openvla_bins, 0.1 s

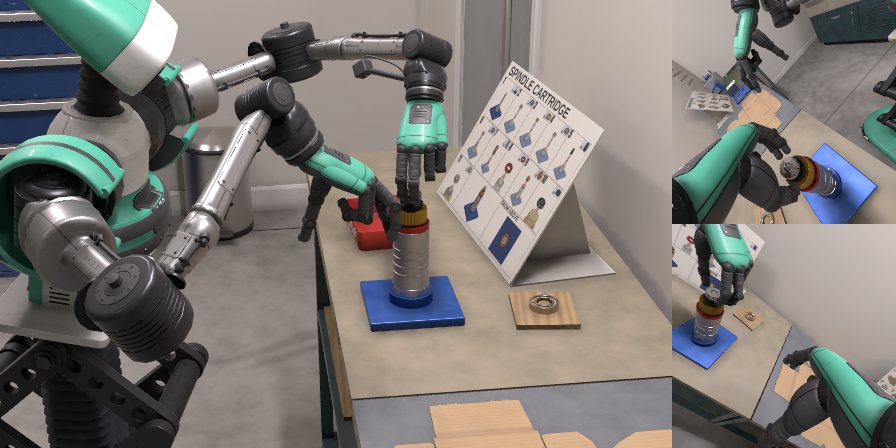R 16 10 1533, 3 91 41, 100 -6 7, 96, tips 15 -12 123, 24 105 124, 6 106 125, -10 40 66, -21 39 59. L 119 -54 1746, 4 91 41, 17 -41 90, 42, tips 15 -18 124, 24 -75 125, 6 -75 125, -10 -40 66, -21 -39 60. Camera 875, -2 -91 -41

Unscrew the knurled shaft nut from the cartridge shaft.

128 128 128 128 128 128 255 128 128 128 128 128 128 128 128 128 128 128 128 128 128 128 127 128 128 129 127 128 111 128 128 128 128 128 128 128 128 128 128 128 128 128 128 128
